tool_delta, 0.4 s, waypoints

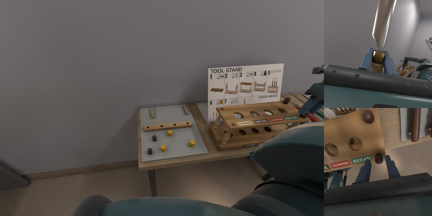R 586 369 394, 0 100 2, 99 0 14, 36. L -439 19 50, 55 -32 77, 81 -1 -59, 26. Base. Head -25 42. Camera 525, 0 67 74, 100 0 0

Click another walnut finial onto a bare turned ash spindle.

R515424476500500500500 L501500500500500500474 B500500500
